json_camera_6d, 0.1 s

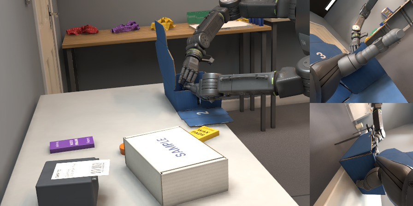R 116 -59 1704, -41 90 10, 8 15 -99, 11, tips 9 29 104, 18 51 104, 3 54 104, -10 55 102, -23 75 92. L 161 5 1533, -1 71 71, 21 69 -69, 39, tips 103 -2 26, 18 -53 105, 2 -55 106, -15 -122 82, -34 -103 72. Base. Camera 1270, -7 -95 -29
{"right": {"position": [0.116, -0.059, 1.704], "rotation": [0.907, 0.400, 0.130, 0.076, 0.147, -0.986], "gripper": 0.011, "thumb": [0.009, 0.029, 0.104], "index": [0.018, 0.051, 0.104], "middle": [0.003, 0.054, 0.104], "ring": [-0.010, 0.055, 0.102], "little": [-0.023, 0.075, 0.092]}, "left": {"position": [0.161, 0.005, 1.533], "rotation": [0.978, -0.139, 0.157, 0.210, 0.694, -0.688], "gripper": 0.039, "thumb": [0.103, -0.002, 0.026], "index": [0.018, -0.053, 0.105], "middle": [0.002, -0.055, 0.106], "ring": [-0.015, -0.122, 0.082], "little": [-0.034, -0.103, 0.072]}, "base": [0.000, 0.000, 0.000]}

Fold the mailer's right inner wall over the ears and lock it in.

{"right": {"position": [0.114, -0.057, 1.704], "rotation": [0.905, 0.405, 0.130, 0.076, 0.148, -0.986], "gripper": 0.001, "thumb": [0.013, 0.043, 0.100], "index": [0.018, 0.051, 0.103], "middle": [0.003, 0.055, 0.104], "ring": [-0.010, 0.054, 0.101], "little": [-0.023, 0.075, 0.092]}, "left": {"position": [0.159, 0.007, 1.533], "rotation": [0.977, -0.140, 0.159, 0.211, 0.696, -0.686], "gripper": 0.033, "thumb": [0.104, -0.007, 0.024], "index": [0.017, -0.052, 0.105], "middle": [0.003, -0.053, 0.107], "ring": [-0.015, -0.121, 0.082], "little": [-0.034, -0.103, 0.072]}, "base": [0.000, 0.000, 0.000]}
